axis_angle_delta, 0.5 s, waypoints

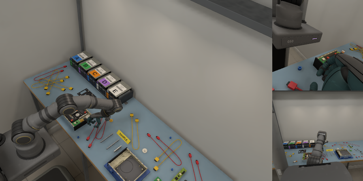R 397 -99 71, -45 -16 -88, -42 91 5, 9, tips 15 24 90, 15 54 92, 5 36 63. Base. Camera -21 -753 1203, 54 45 -72, 71 -69 10

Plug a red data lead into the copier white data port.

position: -0.8 0.2 -2.8; rotation: -0.20 0.16 0.97 1.9; gripper: 0.9; thumb: 0.0 0.0 0.1; index: 0.0 -0.1 -0.1; middle: 0.0 0.0 0.0
base: 0.0 0.0 0.0
